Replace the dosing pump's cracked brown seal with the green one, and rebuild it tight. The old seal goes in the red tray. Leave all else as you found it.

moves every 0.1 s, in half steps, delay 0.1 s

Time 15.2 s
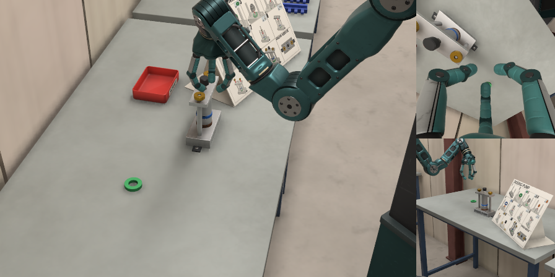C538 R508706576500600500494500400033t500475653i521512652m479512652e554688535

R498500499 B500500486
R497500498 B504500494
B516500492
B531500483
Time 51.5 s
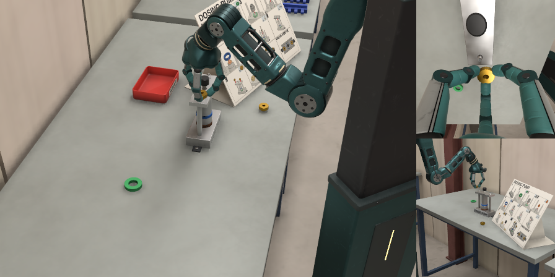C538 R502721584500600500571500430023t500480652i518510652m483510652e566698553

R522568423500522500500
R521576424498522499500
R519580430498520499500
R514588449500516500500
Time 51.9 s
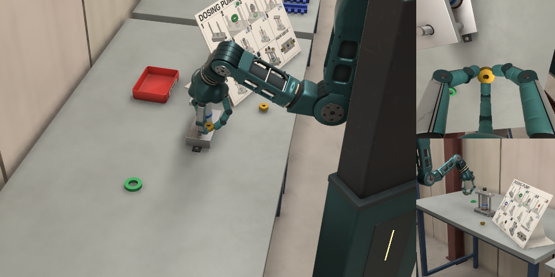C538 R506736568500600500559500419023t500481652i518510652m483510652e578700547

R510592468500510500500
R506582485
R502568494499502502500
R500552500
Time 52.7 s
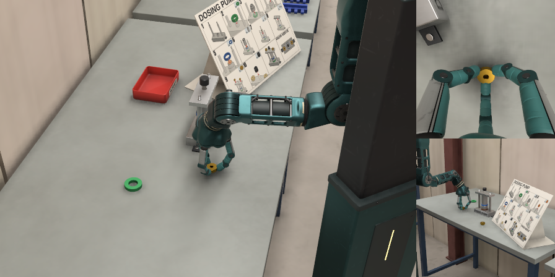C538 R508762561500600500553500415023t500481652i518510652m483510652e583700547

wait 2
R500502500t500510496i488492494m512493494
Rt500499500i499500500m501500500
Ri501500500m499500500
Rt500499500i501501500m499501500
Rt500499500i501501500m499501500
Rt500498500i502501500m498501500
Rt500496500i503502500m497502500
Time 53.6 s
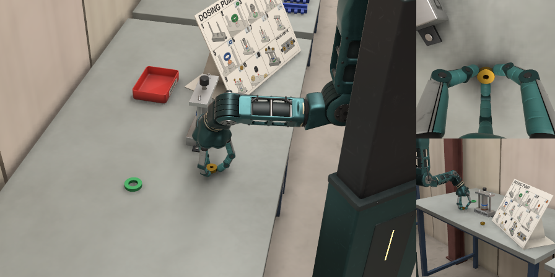C538 R508763561500600500553500415028t500478652i520511652m481511653e583700547

hold
hold
Rm498501500
hold
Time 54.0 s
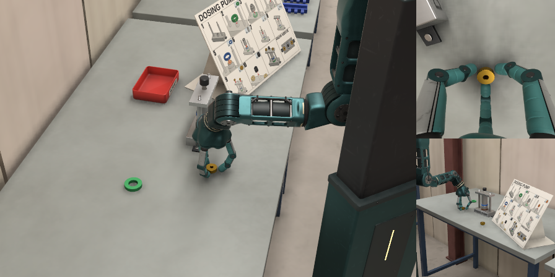C538 R508763561500600500553500415035t500474652i523513652m478513653e583700547

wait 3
R499500502t500499500
hold
R499500502
hold
hold
R500486500t500498500i502501500m498501500
R500470500
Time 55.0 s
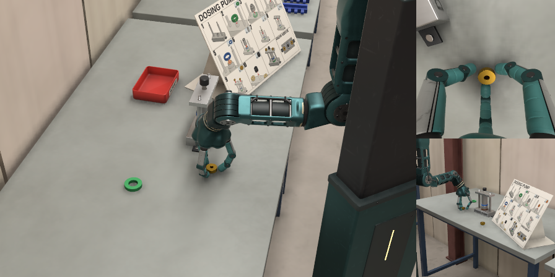C538 R508763561500600500553500415036t500473652i523513652m477513653e583700547

R500452500
R500434500
R501416503
R499404512498502499500
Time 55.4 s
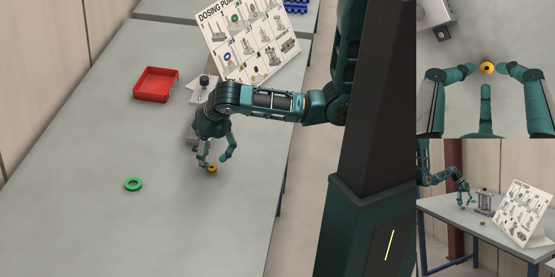C538 R508753562499600500553501415040t500472652i525514653m475514653e583700547

R496406531499506497500
R492414553501510498500
R490422571500512500500
R489430582500514500500
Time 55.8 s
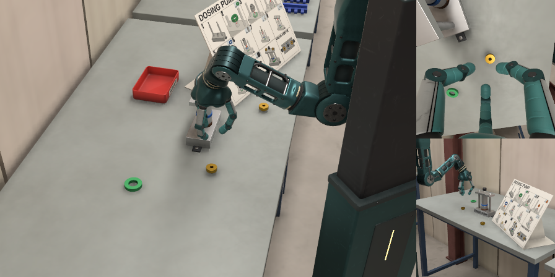C538 R507732568499600500550500413040t500471652i525514653m475514653e577700547

R488438587501514498500
R488444587501514498500
R489452585501516498500
R491464584501516498500
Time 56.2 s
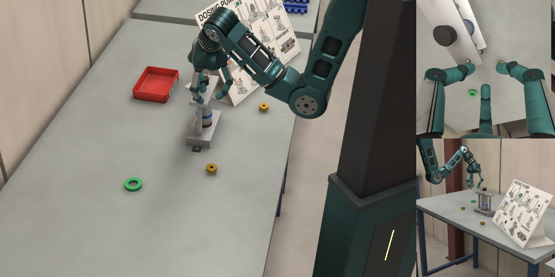C538 R505718587499600500540500408040t500471652i525514653m475514653e563698553

R491476576501512498500
R493488563502510501500
R495502538502506501500
R499514516
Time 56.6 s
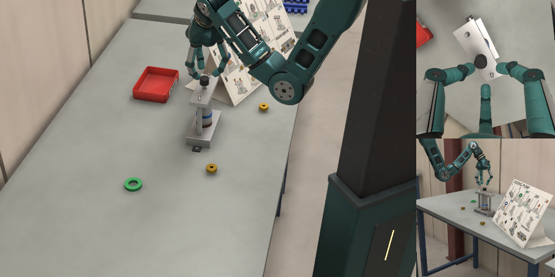C538 R503713603500600500531500405040t500471652i525514653m475514653e555694561

R499526504
R501536498500502500500
R501534498
R500526500502500501500
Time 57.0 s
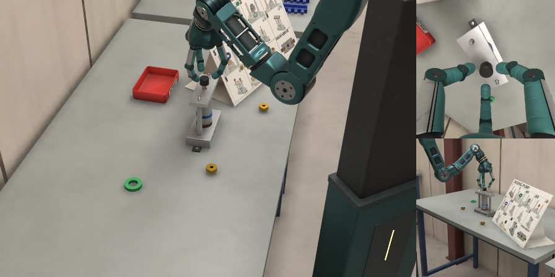C538 R503718605500600499530499404040t500471652i525514653m475514653e556695561

R500514500
hold
hold
Rt500503500i497499500m503498500
R500500500t500505500i496497500m505497500
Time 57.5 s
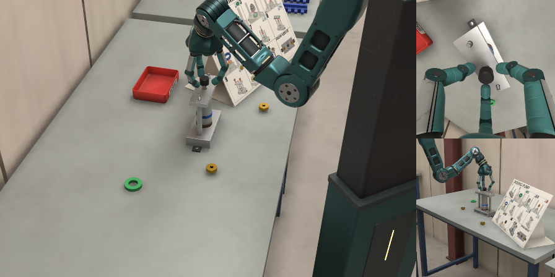C538 R503721605500600500530500404040t500471652i525514653m475514653e558696560

Rt500505500
Rt500505500i495497500m505497500
Rt500505500i495497500m505497500
Rt500505500m505497500
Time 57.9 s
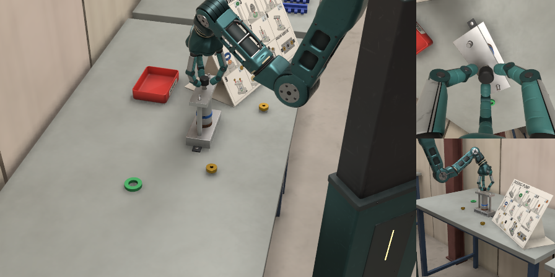C538 R503721605500600500530500404030t500477652i521512653m480512653e558696560

Rt500505500i495497500m505497500
Rt500501499i498499499m502499499
Rt500508496i488493494m512493494
Rt500516491i479488486m521488486
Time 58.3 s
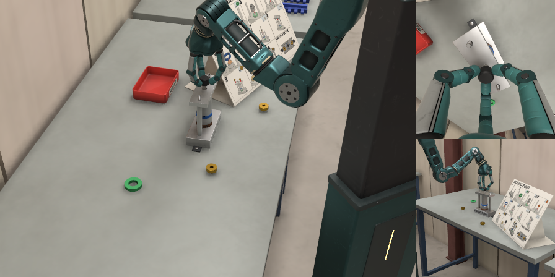C538 R503721605500600500530500404023t500480653i518510653m483510653e558696560

Rt500521489i473485482m527485482
R500492500
R500484500
R500478500
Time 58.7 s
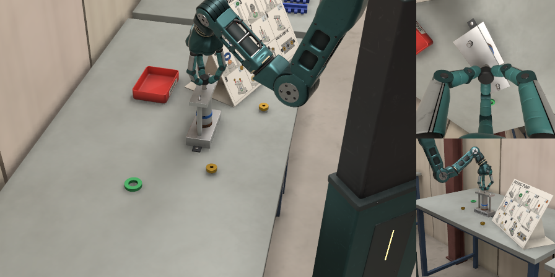C538 R503720605500600500530500404020t500482651i516509652m485509652e558696560

R500476500
R500474500
R500472500
R500468500
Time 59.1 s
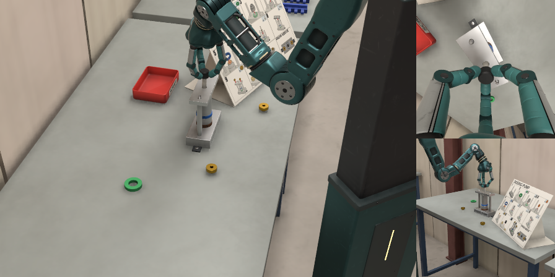C538 R503715605500600500530500404020t500482652i516509652m485509652e556695561

R500466500
R500462500498500499500
R497460501
R490468500
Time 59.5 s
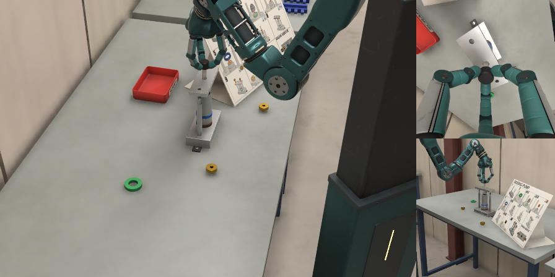C538 R503708605500600500530500404020t500482652i516509652m485509652e552693563

R478482500
R460502499
R442522499
R434544500
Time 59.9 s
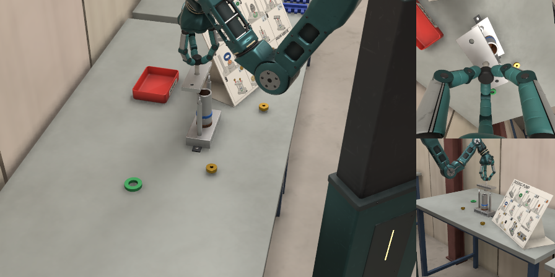C538 R496706605500600499530499404020t500482652i516509652m485509652e547691565

R431560501
R431572501
R432578499
R435582499
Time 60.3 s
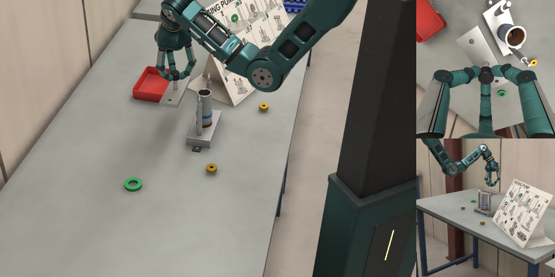C538 R481720605501600499530499404020t500482651i516509652m485509652e542688564

R437582500
R451576500
R470568498
R486552500
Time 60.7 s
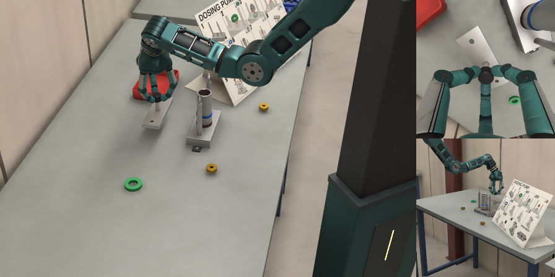C538 R469738605501600499530499405020t500482651i516509652m485509652e535685565

R497534501
R502518501
R503510499
hold
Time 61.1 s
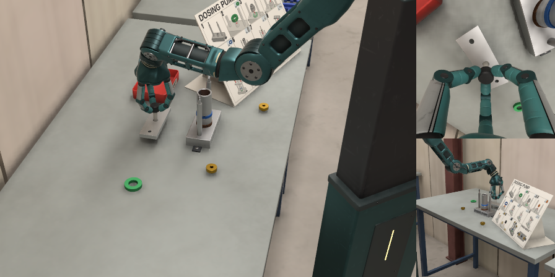C538 R468745605501600499530499405020t500482651i516509652m485509652e534684565

R500500500
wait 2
R500502500t500510496i486492493m514493493
Rt500501500i499500500m501500500
Rt500499500i501500500m499500500
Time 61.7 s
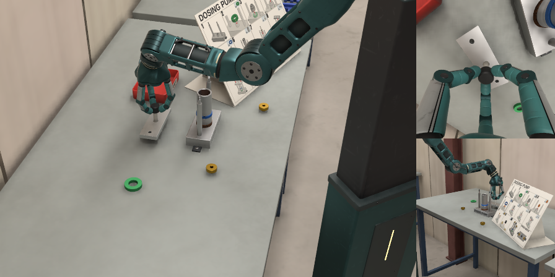C538 R468745605500600500530500404020t500482652i517510652m484509652e534684565

Rt500499500i501501500m499501500
R500502500t500498499i501501499m499501499
Rt500497500i502501500m498501500
Rt500494500i504502500m494503500
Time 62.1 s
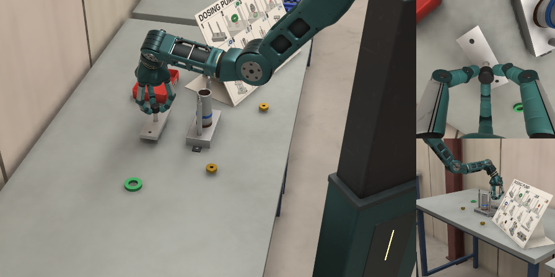C538 R468745605500600500530499404025t500479652i519511652m483510652e534684565

Ri504503500
Ri503502500
hold
hold
